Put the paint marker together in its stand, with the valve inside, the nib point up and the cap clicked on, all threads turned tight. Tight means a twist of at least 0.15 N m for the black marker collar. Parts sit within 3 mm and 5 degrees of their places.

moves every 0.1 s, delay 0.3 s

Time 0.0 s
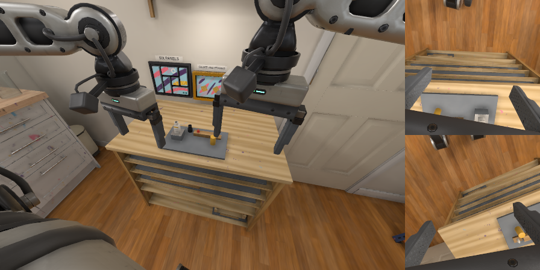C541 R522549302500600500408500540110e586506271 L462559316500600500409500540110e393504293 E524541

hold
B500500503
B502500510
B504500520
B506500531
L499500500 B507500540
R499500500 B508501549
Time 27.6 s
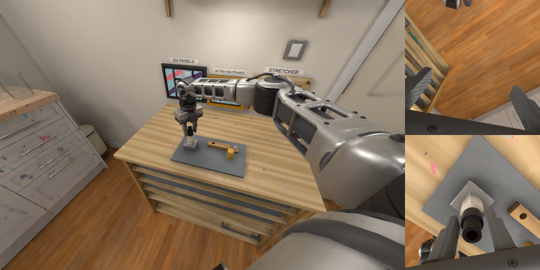C541 R486603373500600500574500567038e544538332 L409559255500600500411500455110e384504187 E473541

R500500500500440501500
R500500500500440501500
R500500500500439500500
R500500500500439500500
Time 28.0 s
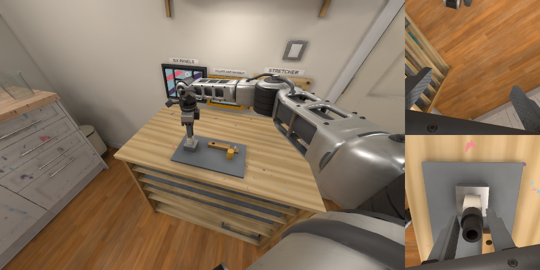C541 R486603373500600500494500600038e544538332 L409560255500600500411500455110e384504187 E473541

R499500500500439500500
R500500500500440500500
R500500500500440500500
R500500500500443500500
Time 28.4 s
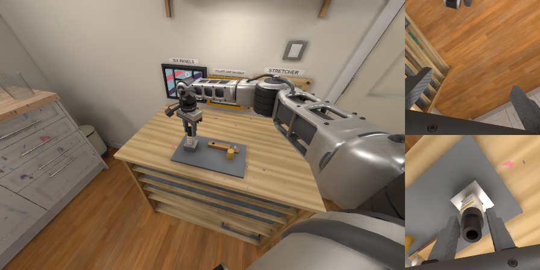C541 R486603373500600500418500557038e544538332 L409560255500600500411500455110e384504187 E473541

R500500500500464500500
R500500500500487500500
hold
hold
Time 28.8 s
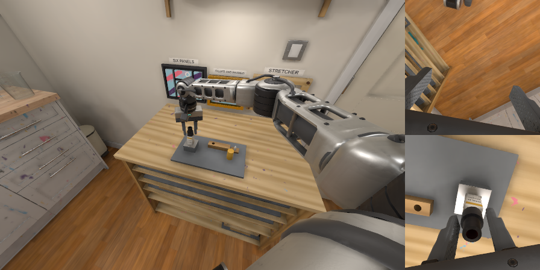C541 R486603373500600500402500478038e544539332 L409560255500600500411500455110e384504187 E473541

R500500500500502500462
R500500500500507500500
R500500500500524500500
R500500500500542500500
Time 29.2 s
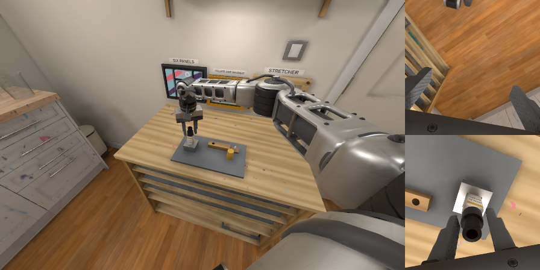C541 R486603373500600500403500474034e544539332 L409560255500600500411500455110e384504187 E473541

R500500500500552500500e500496500
R500500500500555500500
R500500500500556500500
R500500500500557500500
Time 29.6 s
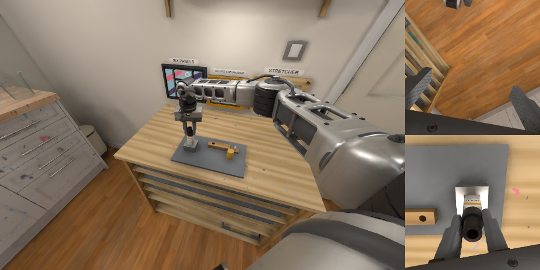C541 R486603373500600500401500517028e544539332 L409560255500600500411500455110e384504187 E473541

R500500500500557500500
R500500500500556500500
R500500500500556500500
R500500500500557500500
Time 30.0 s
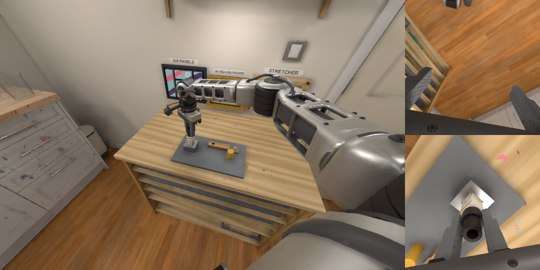C541 R486604373500600500446500584028e544538332 L409560255500600500411500455110e384504187 E473541

R499500500500557500500
R499500500500556500500
R499500500500556501500
R500500500500557501500
